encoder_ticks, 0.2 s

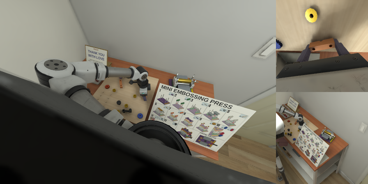R joints -80 105 113 124 83 55 -146, 609 117 39, 5 -17 -98, 95 31 -1, 75. Torso joints 683. Base. Head 22 56. Camera 236 27 642, 52 21 -83, 37 -93 0
1140,3240,3330,3461,2997,2673,387,75,683,0,0,2048,2298,2686

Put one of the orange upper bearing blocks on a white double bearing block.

1165,3255,3282,3426,2936,2705,411,62,683,0,0,2048,2298,2685
